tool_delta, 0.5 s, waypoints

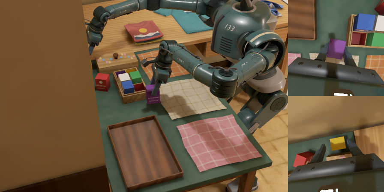R -313 952 1510, -45 88 -14, -31 -1 95, 69. L 10 966 1226, -31 95 -5, -14 1 99, 45. Base. Camera 1062, -2 63 77, 100 3 0

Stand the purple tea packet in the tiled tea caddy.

R500500500 L535527448490500529499 B500500500
